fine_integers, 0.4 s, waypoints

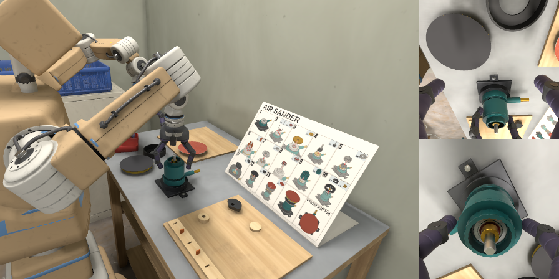R 391 -36 81, 0 0 -100, -84 54 0, 76, tips 0 -47 146, 0 46 146. L 381 156 137, 0 -34 -94, 100 -1 0, 106, tips 0 61 146, 0 -61 147. Base. Camera 39 -721 524, 53 74 -41, 83 -56 5
39098,-3625,8101,-15014,27585,50,7569,0,-4654,14565,0,4576,14615,38123,15574,13652,20391,20268,-3594,10551,0,6135,14626,0,-6076,14690,0,0,0

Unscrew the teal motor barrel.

39089,-3627,8052,-412,31418,-5,7593,0,-4629,14565,0,4608,14615,38111,15581,13670,20339,20330,-3532,10649,0,6098,14618,0,-6121,14692,48,32,-4
